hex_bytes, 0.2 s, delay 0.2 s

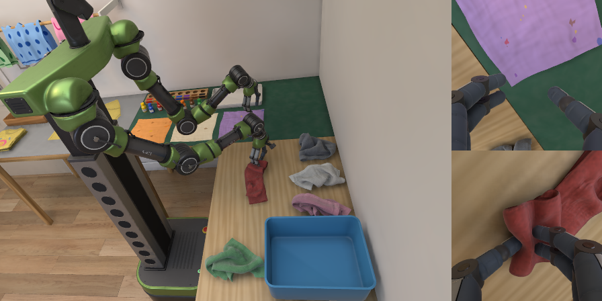R -15 1033 1044, -19 95 -24, -60 -30 -74, 13, tips 0 -14 144, 12 15 146, -12 16 146. L -10 911 1335, 0 100 0, 64 0 77, 49, tips 0 34 145, 12 -32 147, -12 -33 147. Base. Camera 1062, -11 66 74, 99 17 0

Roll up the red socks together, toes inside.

7CF7BD7E78428147DFEB88008008008008008008008008008008008008008008009AC800800800800800800800800800800800800
